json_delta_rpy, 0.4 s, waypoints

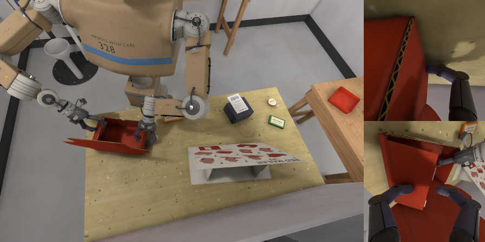R 368 -88 132, 12 61 -78, -19 79 59, 45, tips 0 -30 129, 0 31 131. L 374 100 9, 61 -11 -78, 3 99 -11, 5, tips 0 9 129, 0 -12 127. Base. Camera 595 296 889, -40 -2 -91, -16 99 5

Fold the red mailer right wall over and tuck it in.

{"right": {"position": {"x": 5.9, "y": -70.1, "z": 0.8}, "rotation": {"roll": 0.7, "pitch": 0.2, "yaw": 0.0}, "grip": 0.37, "thumb": {"thumb_x": 0.0, "thumb_y": -1.8, "thumb_z": 1.0}, "index": {"index_x": 0.0, "index_y": 0.4, "index_z": 0.0}}, "left": {"position": {"x": -2.1, "y": 0.7, "z": -5.4}, "rotation": {"roll": 0.4, "pitch": 0.1, "yaw": -0.2}, "grip": 0.00, "thumb": {"thumb_x": 0.0, "thumb_y": -16.1, "thumb_z": -12.0}, "index": {"index_x": 0.0, "index_y": 24.4, "index_z": -14.6}}}
